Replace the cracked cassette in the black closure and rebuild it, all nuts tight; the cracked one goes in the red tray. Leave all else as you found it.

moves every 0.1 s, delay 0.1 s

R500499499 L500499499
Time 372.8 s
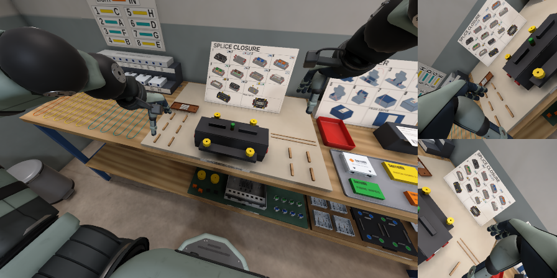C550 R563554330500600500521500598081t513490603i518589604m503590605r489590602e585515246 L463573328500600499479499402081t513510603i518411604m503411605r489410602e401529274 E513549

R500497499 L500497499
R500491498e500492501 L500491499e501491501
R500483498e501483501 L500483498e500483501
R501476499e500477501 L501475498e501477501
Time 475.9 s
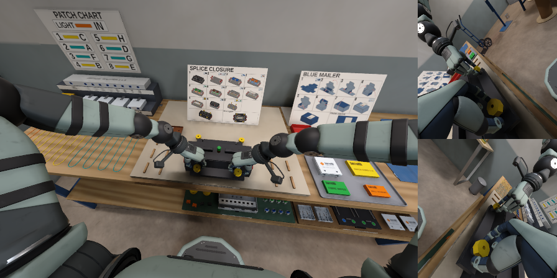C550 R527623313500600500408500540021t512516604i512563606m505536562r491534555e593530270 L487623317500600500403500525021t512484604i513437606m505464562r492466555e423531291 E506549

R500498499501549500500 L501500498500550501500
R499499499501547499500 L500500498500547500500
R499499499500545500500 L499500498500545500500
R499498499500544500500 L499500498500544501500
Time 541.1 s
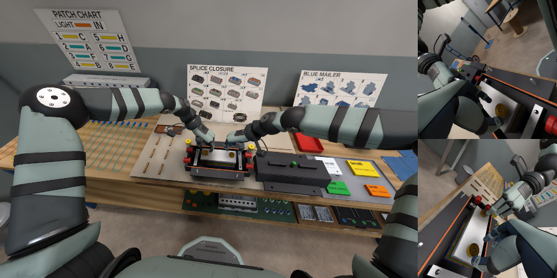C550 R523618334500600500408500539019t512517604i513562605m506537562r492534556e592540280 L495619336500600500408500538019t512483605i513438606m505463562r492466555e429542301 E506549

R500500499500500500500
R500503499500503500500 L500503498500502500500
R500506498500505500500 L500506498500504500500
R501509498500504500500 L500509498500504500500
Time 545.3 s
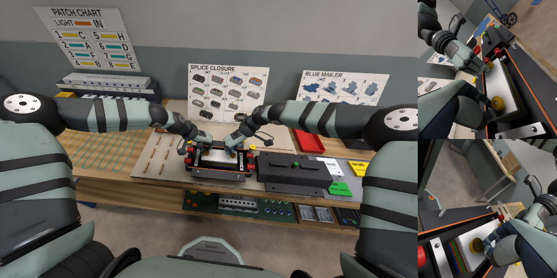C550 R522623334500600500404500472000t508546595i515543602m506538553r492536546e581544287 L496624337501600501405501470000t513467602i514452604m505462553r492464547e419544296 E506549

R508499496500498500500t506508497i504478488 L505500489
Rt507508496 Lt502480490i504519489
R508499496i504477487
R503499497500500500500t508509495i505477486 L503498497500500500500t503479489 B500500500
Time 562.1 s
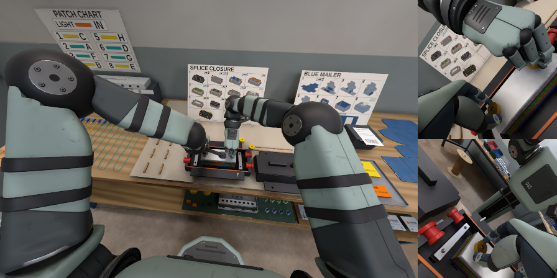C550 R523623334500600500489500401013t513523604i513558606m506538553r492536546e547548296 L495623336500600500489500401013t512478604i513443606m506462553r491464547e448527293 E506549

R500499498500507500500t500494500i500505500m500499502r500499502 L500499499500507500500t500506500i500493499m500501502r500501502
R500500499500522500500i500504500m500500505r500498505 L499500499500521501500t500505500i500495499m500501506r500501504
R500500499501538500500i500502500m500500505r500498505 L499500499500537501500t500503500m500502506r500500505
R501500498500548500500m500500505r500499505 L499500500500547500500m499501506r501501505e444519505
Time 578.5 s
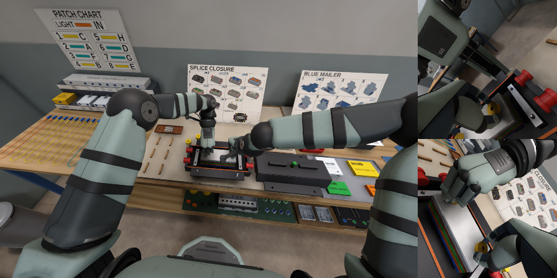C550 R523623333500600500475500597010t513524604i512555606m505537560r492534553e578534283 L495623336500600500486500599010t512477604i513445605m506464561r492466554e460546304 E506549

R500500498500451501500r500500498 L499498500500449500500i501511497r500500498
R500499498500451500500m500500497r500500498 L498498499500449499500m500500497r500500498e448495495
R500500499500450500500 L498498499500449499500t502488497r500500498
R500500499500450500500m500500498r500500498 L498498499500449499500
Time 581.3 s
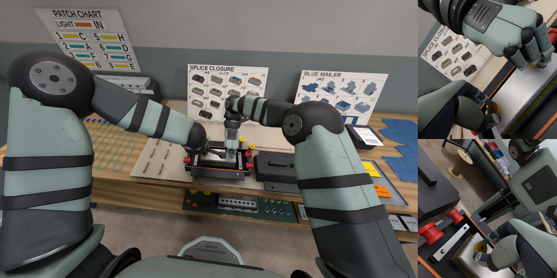C550 R523623333500600500490500400010t514524604i512555606m505538553r491536547e547547295 L495623336500600500489500401010t512476604i513446605m506462552r491464547e447528293 E506549

Rt501500500i500500501 Lt499500500i499500500
Rt500499500i500501500 L501498498t500501500i500499500
Rt500499500
R500500498500501500500t500499500i500500499 L500499499499501500500t500501500i500499500
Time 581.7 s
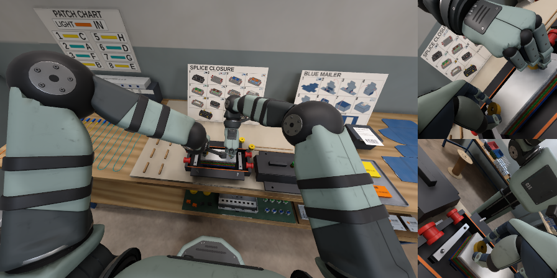C550 R523623334500600500490500400013t514522604i512557606m505538553r491536547e547547295 L495623336500600501489501401013t512478604i513444605m506462552r491464547e447527293 E506549

R500500498500502500500t500498500i500501500 Lt500501500i500499500
R500500499500503500500t499494500i500506500m500500501r500500501 L499500499500502500500t500504500i500496500
R501499499500504500500m500499505r500499504 L500500498500503500500
R501499499500514500500t499497500i500504499m500498506 L500499499500514501500m500501502r500501502
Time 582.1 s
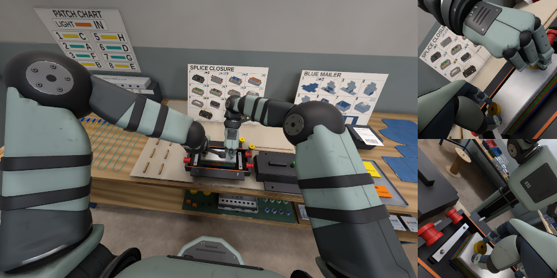C550 R523623334500600500487500401018t514519604i512560606m505538553r491536548e547547295 L495623336500600500487500401016t512480604i513441605m506462552r491464547e446528293 E506549

R500500498501530500500i500501499m500499506r501499505 L500499499500529501500m500502506r500501504
R500500498500543500500m500500505r501499504 L499499500500541500500t501501500i500499500m500502506r501502505
R500499499500549500500r500499504 L498499499500547500500m499501506r501501505
R501499499500551500500m500500502 L499499500501550500500m499500505r500500504
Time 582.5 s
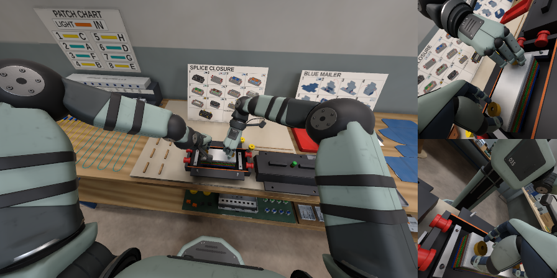C550 R523623334500600500437500423020t513517604i512562605m505536561r492534554e563544294 L495623336499600499439499421018t512482604i513439605m506464559r492466552e429532294 E506549

R501499498501552500500r500500501 L500499500501551500500r500500503e471521505
R501499498501552500500i500499500 L501500499500551500500
R501499499500552500500e544500481 L501499499500552500500m500499501
R500500499500551501500 L500499499500551500500
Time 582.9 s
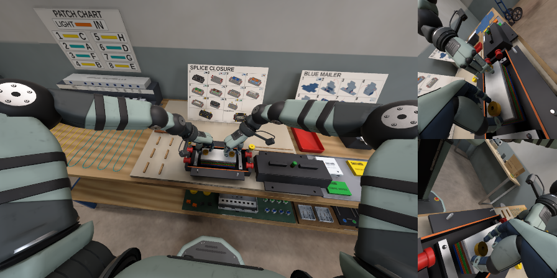C550 R523623333501600500401501487020t513517604i512562605m505536562r492534555e583542286 L495623336500600500401499483019t513482604i513438605m505464562r492466555e423539296 E506549

R500500499501551500500 L500500499500551500500
R500499499501552500500 L500501498500551500500
R500498500501552500500 L500500498500551500500
R500499500501552500500 L500500498500551500500
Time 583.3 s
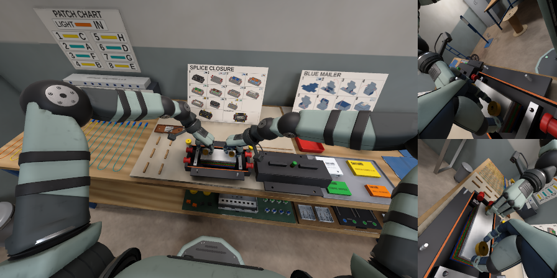C550 R523623333500600499413500550020t513517604i512561605m505536562r492534555e590541281 L495623336500600500411500546019t513483604i513438605m505463562r492466555e431541300 E506549

R499499499501552500500e477485504 L500500498500551500500
R499499499501553500500 L500500498500551501500
R499499499500552500500 L500499497500550501500
R498498500501548500500 L500499497500546500500
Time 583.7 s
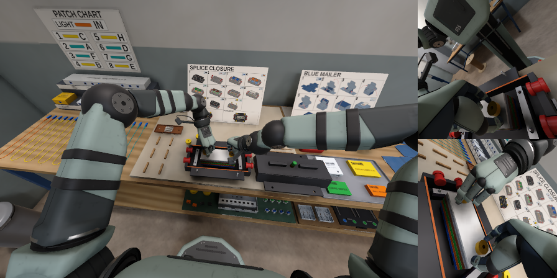C550 R523623333500600500471500596020t513517604i513561605m505536562r492534555e582534281 L495623336500600500465500594019t513483604i513438605m505463562r492466555e451544304 E506549

R498498500501541499500 L499500498500539500500
R499498500501528499500 L499500498500526501500
R500499499500513500500 L500499498500512501500
R500500499
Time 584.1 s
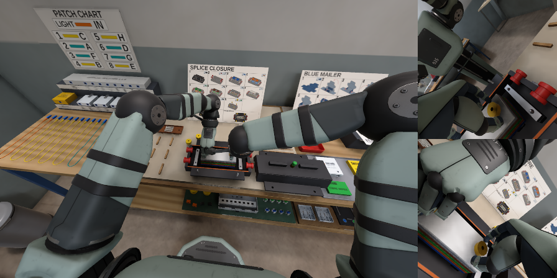C550 R523622333500600500521500598020t513517604i513561605m505536562r492534555e561529284 L495623336500600500513500599019t513483604i513438605m505463562r492466555e467547303 E506549

hold
Ri500501500
Rt499504500i500497500 L499500499t500497500i500504500
Rt499505500i500496500 L499500499500499500500t500495500i500505500
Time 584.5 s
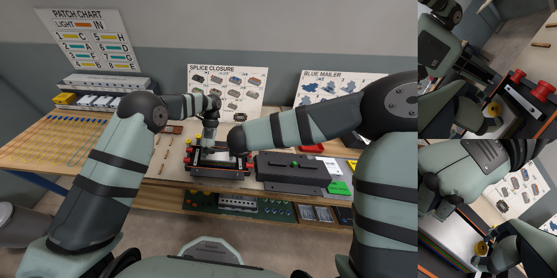C550 R523623333500600500521500598020t513517604i513562605m505536562r492534555e560530284 L495623336500600500513500599019t513482604i513438605m505463562r492466555e467547303 E506549

R500500499t500505500 Li500505500
Rt500504500i500496500 Lt500496500i500505500
R500500499500499500500t500504500i500496500 L500500499500499500500t500496500i500505500
R500500499t500504500i500496500 Lt500501500i500506500
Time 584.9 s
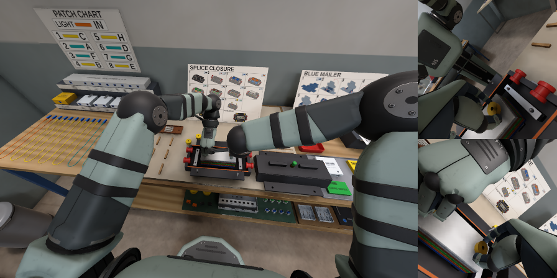C550 R523623333500600500521500598011t513523605i513557605m505536562r492534555e560530284 L495623336500600500512501599011t513478605i513444606m505463562r492466555e467547303 E506549

R500500499500498500500t500501500i500499500 L500500498500498500500t500497499i500504499
R500500499500496500500t501505498i501494498m500500499r500500499 L500500498501496499500t500492498i501508497m500500498r500500498
R500500499500486500500t501510497i502490497m500500497r500500497e521505500 L500500499501486499500t501486497i502512496m500500497
R500500499499470500500t501512497i502488497 L500499500500471500500r500500497
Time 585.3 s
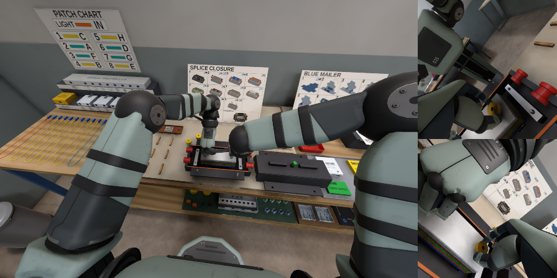C550 R523623334500600500516500599010t513524604i513556605m505536561r492534555e561530284 L495623336500600500507500600011t512478604i513446605m505463561r492466554e466547303 E506549

R500500499499457500500m500500497 L500499500500458500500t502486496m500500497
R500500499500451501500m500500497r500500498 L499499500500452500500r500500498
R500500498500449501500t500512497r500500498 L499498499500450500500t502488497i501513496m500500497r500500498
R500500498500448500500m500500497r500500498 L499498499500449499500e449494496
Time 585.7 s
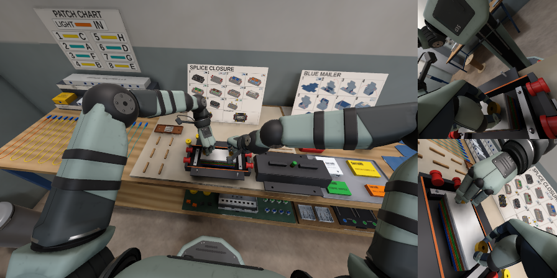C550 R523623334500600499456501590009t513524604i513555605m506536557r492534552e580534282 L495623336499600500449500586009t512476604i513446605m505463558r492466552e452544304 E506549

R500500499501447500500 L498498500500449499500i502513496m500500497r500500498
R499500499500447500500m500500498r500500498 L498498500500450499500
R499500499500447500500 L498498500500450500500m500500498r500499498
R499500499500447500500t501511497m500501498r500501498 L498498499500449500500e467496488
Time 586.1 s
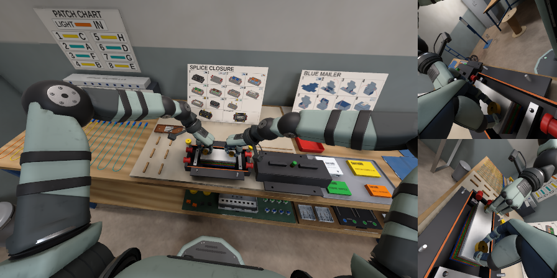C550 R523622334500600500406500535009t513525604i513555605m506536555r492534549e590540281 L495623336500600500405500530010t512476604i513446605m505463555r492466550e431541301 E506549

R500500499500447501500 L499498499500449499500m500499498r500499498
R499500499500448500500 L499498499501450499500
R499500498500448500500 L499498499501450500500
R500499498500448500500r500501499 L499498499500450500500
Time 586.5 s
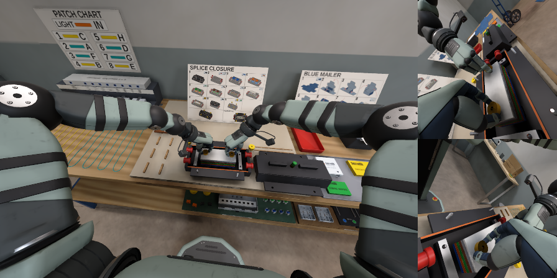C550 R523623334500600500408500461009t514524604i513555605m506537553r492535548e579542288 L495623336500600500409500458010t512476604i513445606m505462553r492465547e421539295 E506549

R500499498500448500500 L500498498500449500500t502489497r500499499
R499499498500448499500 L500499498500449500500
R499499498500452499500 L501498498501454500500
R500499498500460500500 L501498498501461500500e549491500
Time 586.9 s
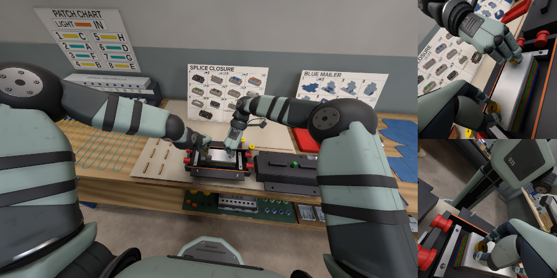C550 R523623333500600500466500406009t514524604i513555605m506537553r492536547e553546295 L495623335500600499467500406010t513476604i513445606m505462553r492464546e438529293 E506549

R500499498500473500500 L501498498501474500500
L501499498500488500500
hold
R500499498500500500500t499511496i502488496
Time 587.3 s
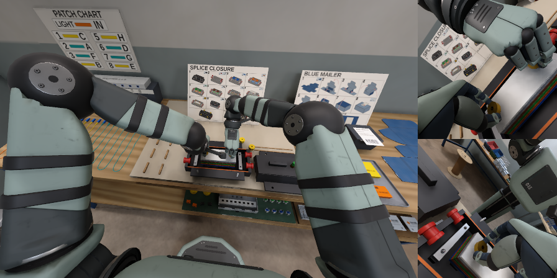C550 R523623333500600500490500401009t514524604i513555605m506537553r492536547e547547295 L495623335500600500490500401010t513476604i513445606m505462553r492464546e446528293 E506549

hold
Rt499511497i502489497
Rt499505499i500495499 Lt501495499i501506499
Rt501500500i499500500 Lt500501500i500499500
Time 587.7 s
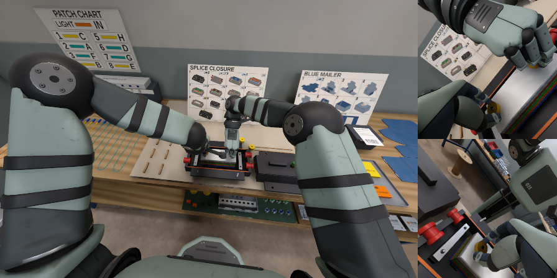C550 R523623333500600499490499400010t513524604i514555605m506537553r492536547e547547295 L495623336500600500490500401010t512476604i513445606m505462553r492464546e447528294 E506549

Ri500501500
R500500499501501500500t501500500i500501500 Lt500501500
R500500499t500499500i500501500 L500499499500501500500i500500499
R500499499500501500500i500502500 L500499499t500502500i500499500
R500499499500502500500t499495500i500505500m500500501r500500501 L500499499500502500500t500505500i500495500m500500501r500500501
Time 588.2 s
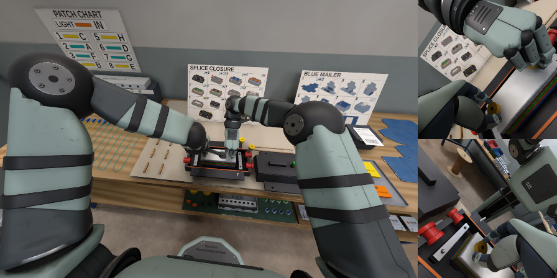C550 R523623334500600500489500401013t514522604i513557605m506537553r492536547e547547295 L495623336500600500489500401013t512478605i513443605m505462553r492464546e446528294 E506549

R500500499500504500500m500499505r500499504 L500499499500503500500i500495500m500501504r500501504
R500500498500514500500m500500505r500499504 L500499499500514500500i500497500m500500505r500501504
R500500498500529500500m500500505r500499505 L500499499500530501500m500500505r500501504
R501499499500542500500t499499500m500500505r500499504 L499500500500542501500m500500505r500501505
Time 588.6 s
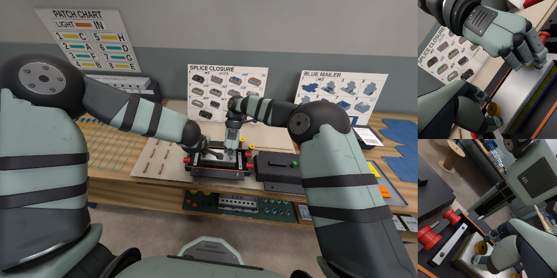C550 R523623334500600500468500405019t513518604i513562605m506537558r492535551e553547295 L495623336500600500467500405019t512482604i513438606m505462558r492465551e438529294 E506549

R501499499500548500500r500499504 L499500500500548500500m500501504
R500499499500550500500e551495489 L499499500500550500500m500500502r500501503
R500499498500551500500 L500499499500551500500m500500501
R501499498500551500500 L501499499500552500500m500500501r500500501e488519508
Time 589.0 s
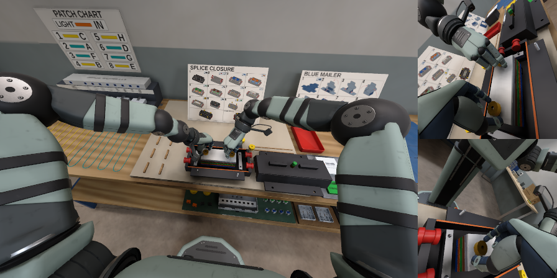C550 R523623334500600500418500442020t513517604i513562605m506537562r492534555e568544292 L495623336499600499419499441019t512482604i513438606m505463561r492466555e425535294 E506549

R501499499501551500500m500500501 L501500499500552500500
R501500499501551500500 L500500499500552499500
R500500499500550500500 L500500499500552500500
R500499499500551500500 L500500498500552500500
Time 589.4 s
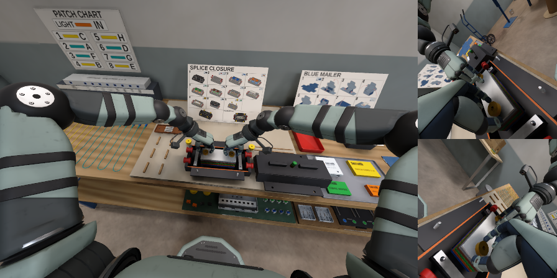C550 R523623333500600499402500521020t513517604i513562605m506537562r492534555e589542283 L495623336500600500402500522019t512482604i513438606m505463562r492466555e427541299 E506549

R500499499501551500500 L501500498500552500500
R500498499501551500500e496492497 L500500498500551500500
R500499500501551500500 L500500497500551500500
R499499500501551500500 L500500497500551500500
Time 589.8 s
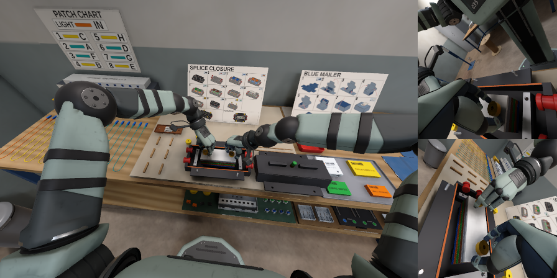C550 R523623333500600499435500576020t513517604i513562605m506537563r492534555e590540280 L495623336500600500435500576019t512482604i513438606m505463562r492466555e441542303 E506549

R498499500500551499500 L499500498500552501500
R498498499500547499500 L499499498500547501500
R498498500501540500500 L499499498500540500500
R499499499501527500500 L500499498500526500500
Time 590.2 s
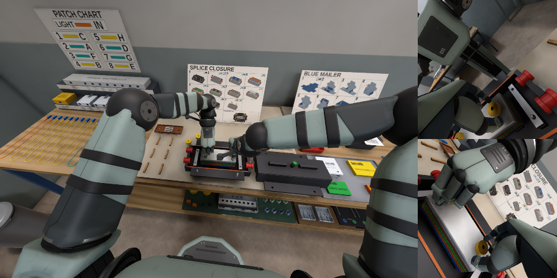C550 R523623333500600499498501600020t513517604i513562605m506537563r492534555e572532283 L495623336500600500500500600019t512482604i513438606m505463562r492466555e462546303 E506549

R500499499501513500500 L500500498500512500500
hold
hold
Li500501500
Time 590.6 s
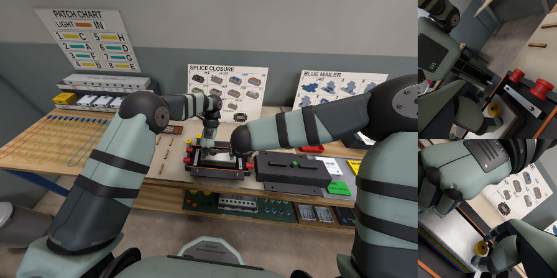C550 R523623333500600500516500599020t513517604i513562605m506537563r492534555e563531285 L495623336500600499518500598019t512482604i513438606m505463562r492466555e468547302 E506549

R499500499t500504500i500496500 Lt501496500i500505500
Rt500505500i500495500 L499499499501499500500t501495500i500506500
Rt500505500i500495500 Li500506500
R500499499500499500500t500504500i500495500 Lt500496500i500506500
Rt500504500i500495500 L500500499500499500500t500501500i500506500
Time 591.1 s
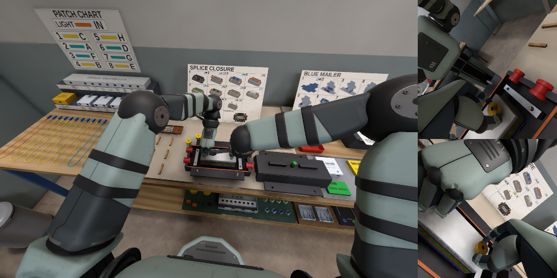C550 R523623333500600500515500599013t513521604i513558605m506537563r492534555e563531285 L495623336500600500517500599013t513479605i513443606m505463562r492466555e468546302 E506549

R500499499500499500500t500504500i499500500 Lt500499500i500503499
R500500499500497500500t500503499i500496499 L500499499500497500500t501494499i501507498r500500499
R500500499500493500500t500507498i501491497m500500498r500500498 L500499499500493500500t501488497i502511496m500500497r500500497
R500500499499480500500t501512496i503486496m500500497e528507498 L500500499500480500500t501486496i502513495
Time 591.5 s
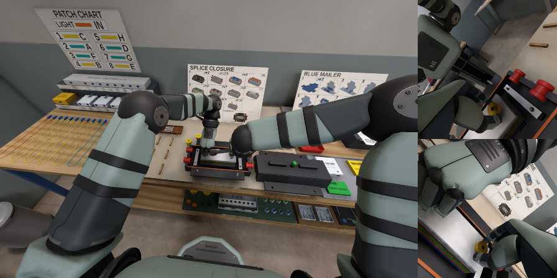C550 R523623334500600500513500599011t513523605i512556606m506537563r492534555e564531285 L495623336500600500515500599011t513478605i513446606m505463562r492466555e467546303 E506549

R500500499499465500500i502487496r500500497 L499499500500465500500
R500500498500455500500i502487496m500500497 L499498500500454500500i502514496m500500497r500500498
R500500498500451500500t500512497m500500497r500500498 L499498499500450500500r500500498
R499500499500449500500r500500498 L499498499500449499500m500500497r500500498
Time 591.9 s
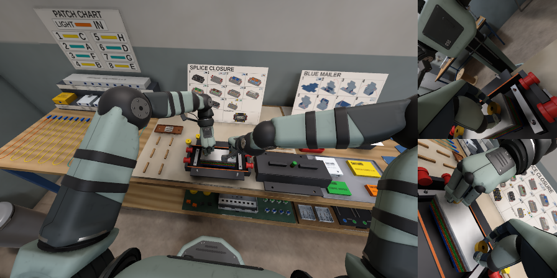C550 R523623333500600499470501595009t513524604i513555605m506537559r492534552e579534282 L495623336500600500471500596009t512476604i513446605m505463559r492466552e455545304 E506549

R500500499500448501500m500500497r500500498 L499498499500449499500e447496496
R500500499500448501500 L498498500500448500500t503487497m500500498r500500498
R500500499500448500500m500500497r500500498e498514510 L498498500500448500500
R500500499500448500500 L498498499500449499500t504487497m500500498r500499498
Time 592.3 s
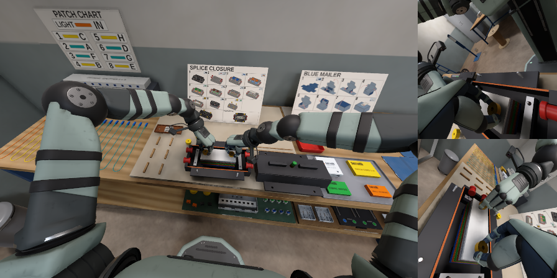C550 R523623334500600500409500542009t513524604i513555605m506537555r492534550e590542282 L495623336499600500409499542009t511476604i514446606m505463555r492466550e430541300 E506549

R499499499500448500500 L498498499500449499500
R499499499500449500500m500501499r500501499 L499498499500449500500
R499499498500449500500 L499498499500449500500i501515495m500499499r500499499
R500499498500449500500 L499498498501448500500
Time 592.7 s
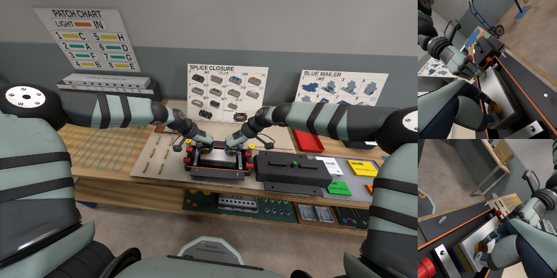C550 R523622334500600500405500470009t513524604i513555605m506537553r492534548e577543289 L495623336500600499405499470009t513476604i514446606m505463554r492465548e421538295 E506549

R500499498500449500500m500500499r500501499 L500498498501448500500
R500499498500449500500 L500498497500449500500e535482501
R499499498500450500500 L501498497500451500500
R499499498500456500500 L501499498501457500500
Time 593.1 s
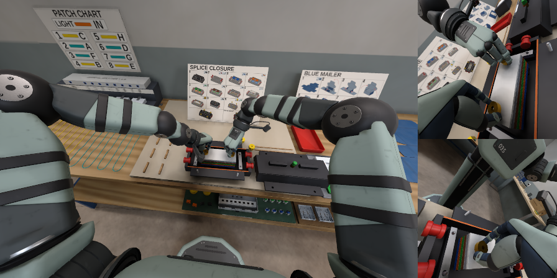C550 R523623333500600500442500418010t513524604i513555605m506538553r492535547e561544294 L495623336500600499443499418010t514476605i512445606m505462553r492464547e428533294 E506549

R500498498500465500500 L502498498501465500500
R500499498500479500500 L501498498500479500500
L501498498500492500500
hold
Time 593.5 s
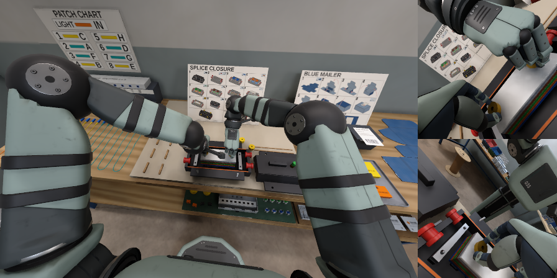C550 R523623333500600500489500401010t514524604i513555605m506538552r492535547e547547295 L494623336500600500489500401010t513476605i512445606m505462553r492464547e445529294 E506549

Lt501488496r500499499
Rt499509497i502490497r500501500 Lt501491498i502511497
Rt500503499i501497499r500501500 Lt500497499i500504499r499500500
Rt500499500i500501500r500499500 Lt501500500i500499500r500501501
Rr500499500 L501499498t500501500
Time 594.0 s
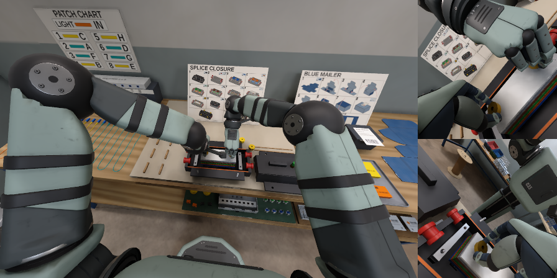C550 R523623333500600500490500401010t514524604i513555605m506538552r492536547e547547295 L495623336500600500490500401010t513476605i512445606m505462553r492464547e446529294 E506549

R500499499500501500500t500499500i500501500 L501499498
R500499499i500501500 L500499498500501500500t500501500i500500499
R500499499500501500500t500497500i500503500 L500500499t500503500i500498500
R500499499500503500500t500495500i500504500m500499503r500499502 L500500499500502500500t500506500i500494500m500501502r500501502
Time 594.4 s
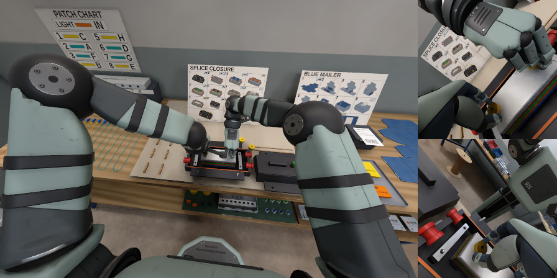C550 R523623334500600500489500401013t514522605i513557605m506538552r492535547e547547295 L495623336500600500489500401013t513478605i512443606m505462553r492465548e446528294 E506549

R500499498500507500500t499496500m500499505r500499505 L500499499500506500500t500505500i500494500m500500505r500501504
R500500498500520500500m499500506r500499506 L499499499500520501500i501497500m500500505r500501505
R500500499500534500500m499500505r500499505 L499499499500535501500m500500505r500501505
R501500499500544500500m500500505r500500503 L499500500500544500500i500501500m500501504
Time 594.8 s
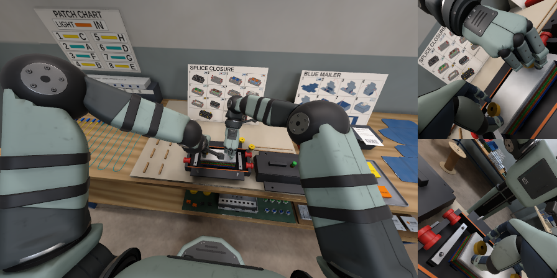C550 R523623333500600500476500403019t513518604i513561605m506537557r492534552e550547295 L495623336500600500476500403020t513483605i512437606m505463557r492466551e441529294 E506549

R501500499500549499500r500500502 L499500500500549500500m500501504r500500502e451523503
R501499499500550499500m500500502 L499500500500551500500
R501499498500550500500e552500485 L500499499500551500500r500500501
R501499498501550501500 L501499499500551500500
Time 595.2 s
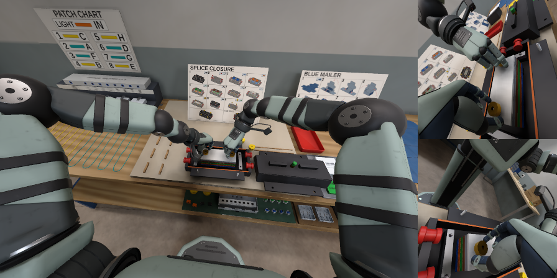C550 R523623334501600499415500447019t513517604i513561605m505536562r492534555e575544290 L495623336500600499415499447020t513483605i513438606m505464562r492466555e421538295 E506549

R501499499501550500500 L501499499500551500500
R500499500501550500500 L500500499501551500500
R500499499500550500500 L500500498500551500500
R500499499500551500500 L500500498500551500500
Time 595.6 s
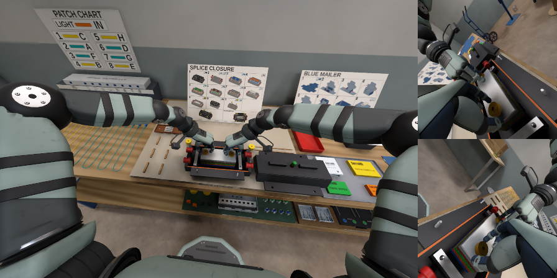C550 R523623334500600500400500508019t513517604i513561605m505536562r492534555e587543284 L495623336500600500400500508020t513483605i513438606m505464562r492466555e424540298 E506549

R500499499501551500500e505494493 L500500498500551500500
R500499500501550500500 L500500498500551500500
R500499500500550500500 L500500498500551501500
R499499499500550499500 L500500498500551501500
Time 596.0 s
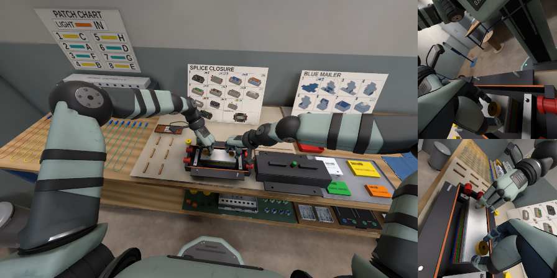C550 R523623333500600499431500572019t513517604i513561605m505536562r492534555e591540280 L495623336500600500432500573020t513483605i513438606m505464562r492466555e442542303 E506549

R499499499501549499500 L500500498500549500500
R498498500501544500500e449488512 L499500498500543500500
R498498500501536500500 L499500498500535501500
R499499499501521500500 L500499498500520501500
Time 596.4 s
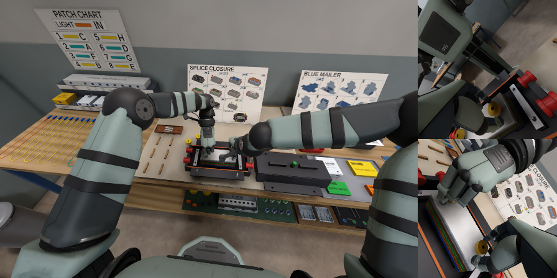C550 R523623334499600500499500600019t513517604i513561605m505536562r492534555e569532285 L495623336500600500501500600020t513483605i513438606m505464562r492466555e465546303 E506549

L500499498500507500500
hold
hold
Rt500502500i500499500 Lt500498500i500504500
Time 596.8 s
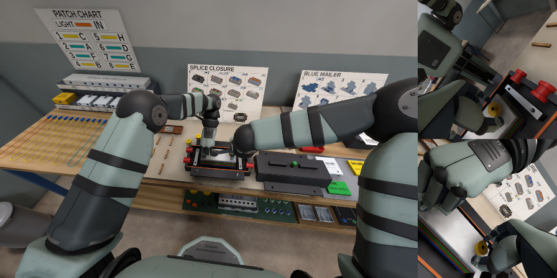C550 R523623333500600500511500599019t513517604i513561605m505536562r492534555e566532285 L495622336500600500513500599020t513483605i513438606m505464562r492466555e467546303 E506549

Rt500505500i500496500 Lt500495500i500507500
L499500499t500495500i500507500
Rt500505500i500496500 Lt499495500i500507500
R500499499500499500500t500504500i500496500 L499500499500499500500t500495500i501507500
